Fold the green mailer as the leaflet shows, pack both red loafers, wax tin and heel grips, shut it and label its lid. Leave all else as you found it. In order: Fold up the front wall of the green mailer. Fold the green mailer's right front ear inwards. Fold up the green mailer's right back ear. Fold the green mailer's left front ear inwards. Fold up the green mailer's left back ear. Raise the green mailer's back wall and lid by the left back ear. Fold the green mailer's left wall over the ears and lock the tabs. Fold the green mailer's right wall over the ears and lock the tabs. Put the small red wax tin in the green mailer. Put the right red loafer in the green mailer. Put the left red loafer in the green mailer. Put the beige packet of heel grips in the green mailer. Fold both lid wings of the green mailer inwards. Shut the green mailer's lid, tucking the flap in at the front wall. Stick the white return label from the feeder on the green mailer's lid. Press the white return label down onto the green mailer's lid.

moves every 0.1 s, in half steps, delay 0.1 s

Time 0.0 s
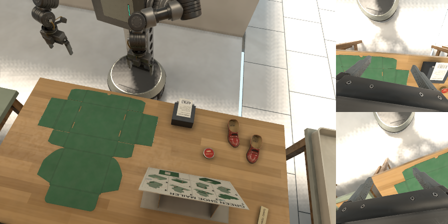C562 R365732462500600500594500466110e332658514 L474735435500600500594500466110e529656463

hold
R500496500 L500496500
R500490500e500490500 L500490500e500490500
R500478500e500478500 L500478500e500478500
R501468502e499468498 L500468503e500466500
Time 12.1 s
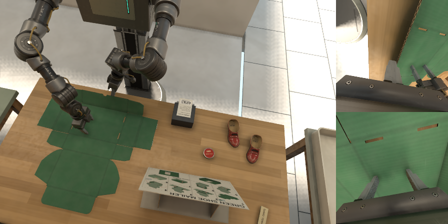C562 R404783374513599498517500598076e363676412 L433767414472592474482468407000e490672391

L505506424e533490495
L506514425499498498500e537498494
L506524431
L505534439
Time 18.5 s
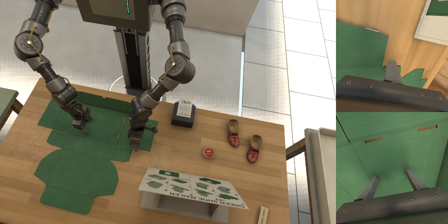C562 R404783373513599497518500598076e363676413 L472777339492590457485456411000e520675391

hold
L499504498
L497506497
hold
hold
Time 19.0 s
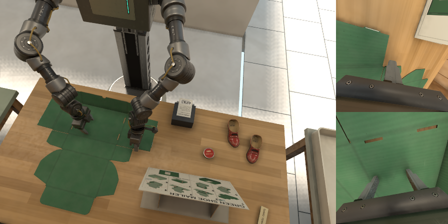C562 R404783373513599497518500598076e363676412 L471778339492590457485456411000e519676391

hold
R500518503 L495508491500502500500
R500520503 L490516482500504500500
L487520479500504500500
L486520478500504500500
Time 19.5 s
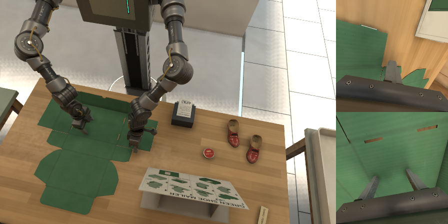C562 R404783373513599497518500598076e363676412 L470780337492590457483456412000e518677391

L484522479500504500500
L484520482500504500500
L482512489
L479504497
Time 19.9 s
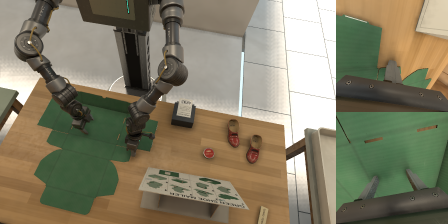C562 R404783373513599497518500598076e363676412 L467783334491590457481456412000e513681392

R500522503 L482494500
L483480502
L476460503
L467446505
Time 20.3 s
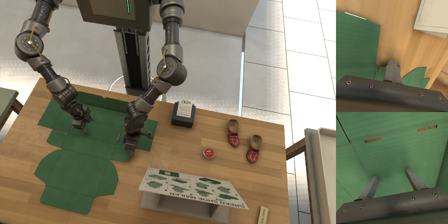C562 R404783374513599498518500598076e363676412 L466780334492590457481456412000e511680392

L453432507e491450489
L459432504e486448491
L487464501
L523504493
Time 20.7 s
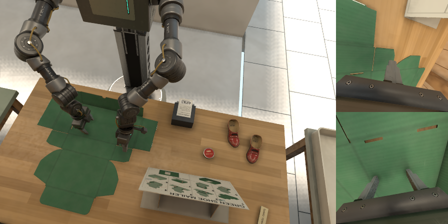C562 R404783374513599497518500598076e363676412 L458767335490590457481456412000e510670389

L542534487
L539548487
L532562491
L520566493
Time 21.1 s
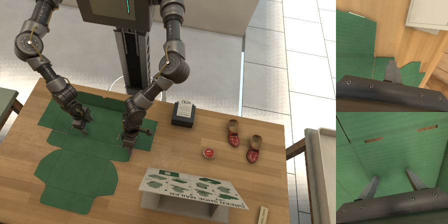C562 R404783374513599497518500598076e363676412 L466776334490590457481456412000e514676391

L496538498
L473502502
L457472506e473476494
L453456507
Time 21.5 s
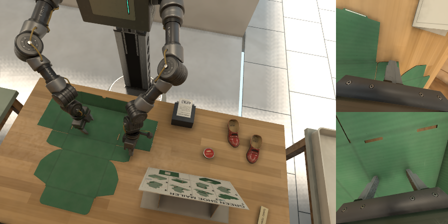C562 R404783374513599498518500598076e363676412 L464779334490590457481456412000e512679391

L443448510
L430450514
L414464514
L405486516
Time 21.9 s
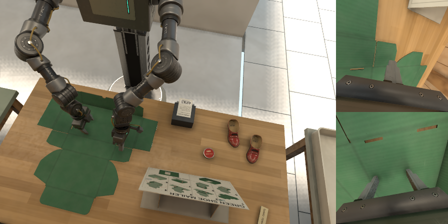C562 R404783374513599498518500598076e363676412 L449768337490590457481456412000e502672390

L408512517
L417530517e417526517
L435548514e426534522
L451552508
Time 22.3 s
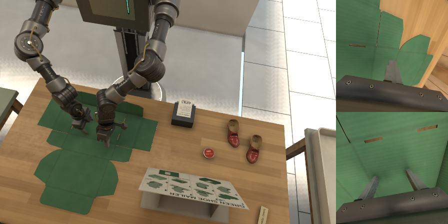C562 R404783374513599497518500598076e363676412 L433771341490590457481456412000e489675392

L470552502
R500520503 L480544502
R497512503 L492526499
R495500504500500500497
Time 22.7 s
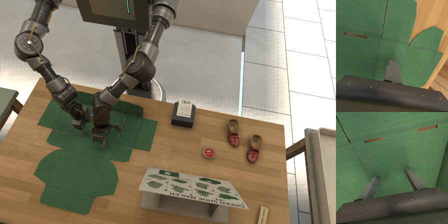C562 R404783374513599497518500598076e363676412 L427781342491590457481456412000e478684397

R490472504500502500500 L500502497
R484440506499504498490 L503494500
R478422517495506497500 L515468502502502499500
R472430535493504495493 L528444510506502500510
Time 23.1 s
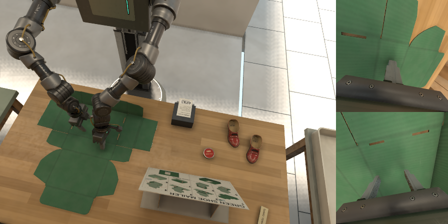C562 R402775374514599496520501598066e358672413 L427780342490590457481456412000e479684397

R468448555488502495500e409458527 L529452536516500500508
R465464573483500493493e400466537 L522478568527502500527
R463474585482498492500 L504506587535502501500
R462476590481496490494 L490522589538502501540e498506504
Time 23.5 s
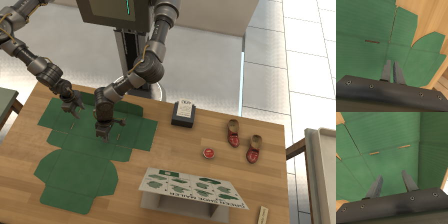C562 R394764389518597484521512597052e335661420 L432773353489596473479471406023e489676392

R462480590481496490500 L480536587540502503535e482520510
R460480591479498492493 L476538579538502504540
R462480590479498492500 L481538560531502505537
R464480590481496490493 L486536542521502503524
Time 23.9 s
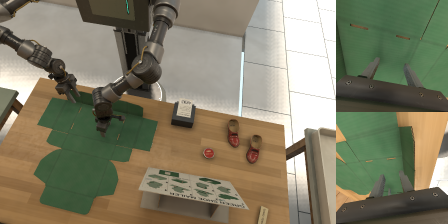C562 R387760405524593472521523595039e320662430 L428779368487599496479493403073e486679394

R466486591482498492500 L496534522511500501500
R467498590483498493508 L498528510
R473518590e438554602 L500522503
R479534582e456554589
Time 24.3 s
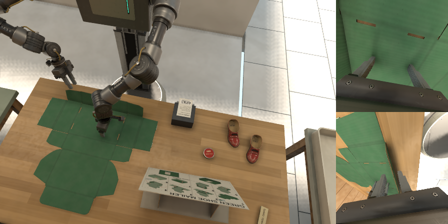C562 R380758424529587461521534592032e302669450 L427783372486599503478500402090e483684396

R490528549e477534552
R496512517
L500522503
hold
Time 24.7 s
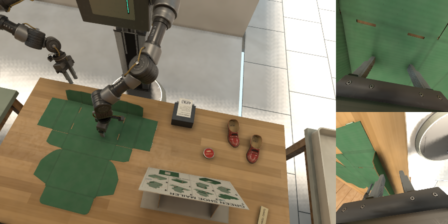C562 R378762434529587461520534592040e296676463 L427783372487599503478500402090e482684396

hold
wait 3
R500502494
R499502493
hold
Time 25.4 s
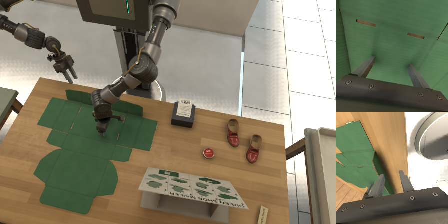C562 R378762434529587461520534592040e296676462 L427783372487599503478500402090e482684396

R499502496
hold
R499508496500500500503
R495534483
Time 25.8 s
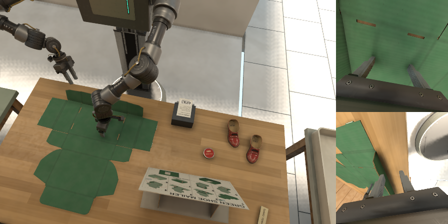C562 R378763433529587461520534592040e296676462 L427783372487599503478500402090e482684396

R492560467500500500508 L500524503
R491558463
R494540463500500500509
R500516463
